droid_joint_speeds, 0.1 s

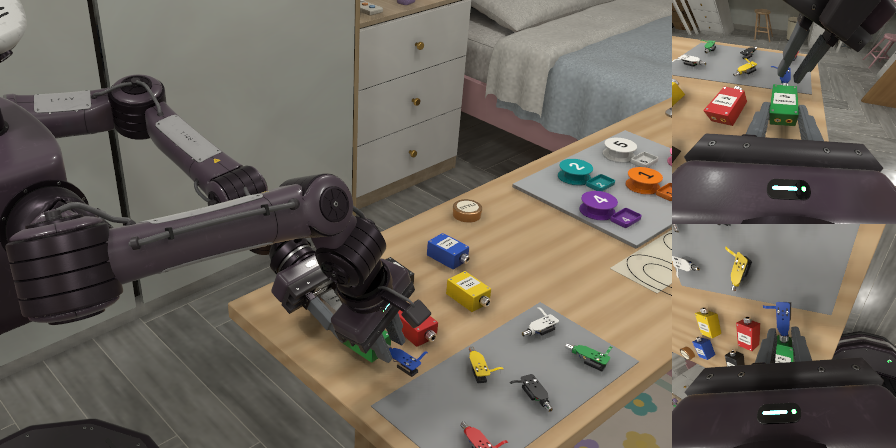R joints 37 127 -39 115 -56 26 6, 379 -517 63, 38 3 -92, -91 -17 -38, 21. L joints 92 -19 -101 72 -12 -4 -83, 381 -438 46, 8 -92 -38, -100 -8 0, 39. Torso joints 464. Camera -225 -1129 803, 54 65 -54, 77 -64 0

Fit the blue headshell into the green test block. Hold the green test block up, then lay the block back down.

[0.62, 0.21, -0.87, 0.34, 0.71, -0.28, -0.18, 0.81, -0.11, -0.04, -0.10, -0.08, 0.10, 0.01, -0.07, 1.00, 0.000]
